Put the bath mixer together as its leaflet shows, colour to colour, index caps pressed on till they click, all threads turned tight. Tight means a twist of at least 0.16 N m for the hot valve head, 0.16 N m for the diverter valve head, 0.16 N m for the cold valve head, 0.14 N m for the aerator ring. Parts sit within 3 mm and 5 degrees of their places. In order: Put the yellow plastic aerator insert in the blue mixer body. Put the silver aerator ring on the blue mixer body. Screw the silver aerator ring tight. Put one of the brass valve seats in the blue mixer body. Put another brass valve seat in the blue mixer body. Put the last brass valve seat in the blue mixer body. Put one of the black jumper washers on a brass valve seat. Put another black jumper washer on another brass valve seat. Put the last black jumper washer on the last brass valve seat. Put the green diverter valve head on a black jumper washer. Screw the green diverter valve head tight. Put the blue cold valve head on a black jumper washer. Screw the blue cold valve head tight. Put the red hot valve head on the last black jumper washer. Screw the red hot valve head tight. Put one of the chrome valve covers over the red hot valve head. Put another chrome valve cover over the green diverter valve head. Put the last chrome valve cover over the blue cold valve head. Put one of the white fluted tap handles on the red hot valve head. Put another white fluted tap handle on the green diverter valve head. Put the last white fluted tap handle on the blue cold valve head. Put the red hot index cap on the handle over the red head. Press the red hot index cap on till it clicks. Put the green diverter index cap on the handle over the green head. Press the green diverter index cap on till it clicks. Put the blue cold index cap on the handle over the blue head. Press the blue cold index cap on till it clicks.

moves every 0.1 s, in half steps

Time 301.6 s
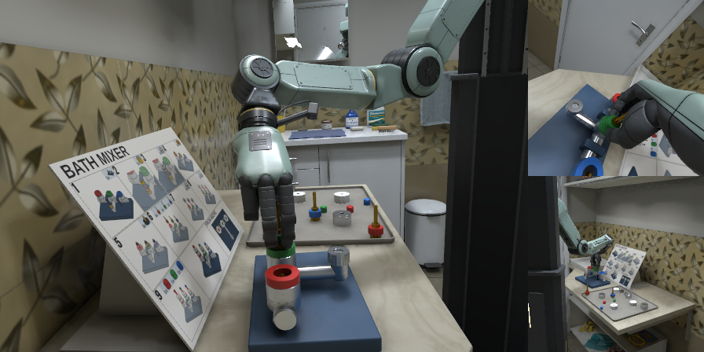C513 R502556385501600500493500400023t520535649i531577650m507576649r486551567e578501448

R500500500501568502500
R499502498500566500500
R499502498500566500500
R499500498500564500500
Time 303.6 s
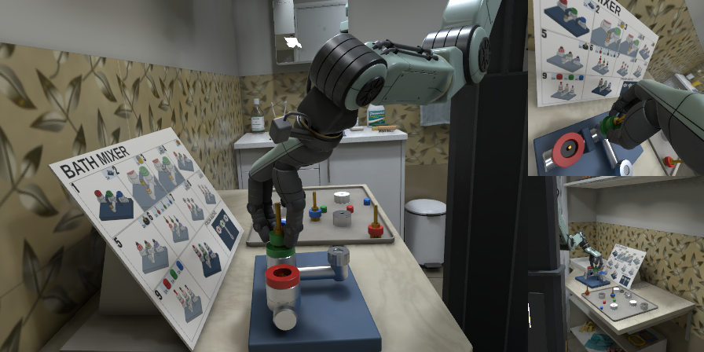C513 R502556384499600499441500581023t517534649i531576650m507576649r486551567e584493422

R496500500501536497500
R496500500501536497500
R496500500501536497500
R496500500501530497500t504509498i499496499m500497499
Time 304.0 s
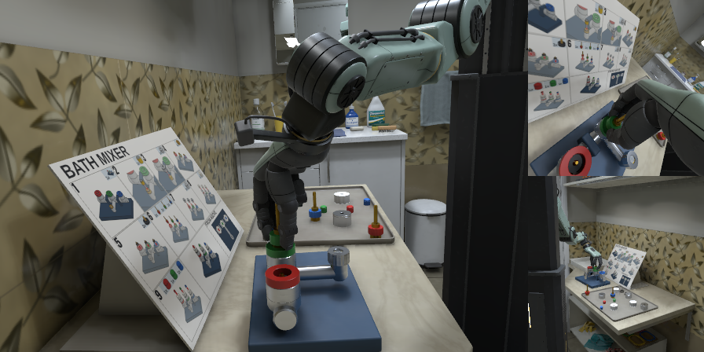C513 R502556384499600500467500594023t518535648i531576650m508577649r486551567e576481414

R496500500499518498500t500501500i500499500m500499500
R496500500499504498500t500499500i500501500m500501500
R498500501499484498500
R500500500501470497500t501500500i500501500
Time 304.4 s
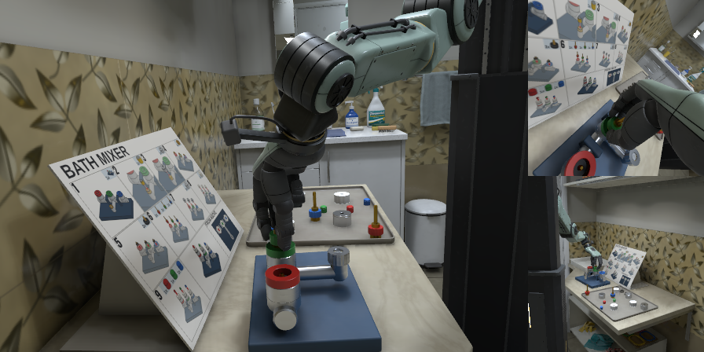C513 R501556384499600500473500596026t517532649i531577650m508579650r486551567e575480414

R503500501502466499500t501499500i500502500m500500499
R503500501500466500500t500496500i500504500m500503500
R503502501500466500500t501495500i500505500m500505500r500498505
R501502502500458500500t501497500i500504500r500499506
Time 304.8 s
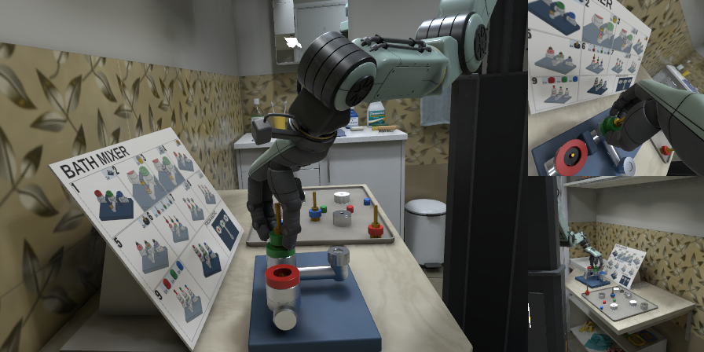C513 R502556384500600500449500586033t518529649i531581650m508582649r486550569e582491420

R501502502500444500500m500502500r500500508
R501500502500436500500t501501500i500501500r500499507
R503500501500432500500
R501500502500428500500r500499503
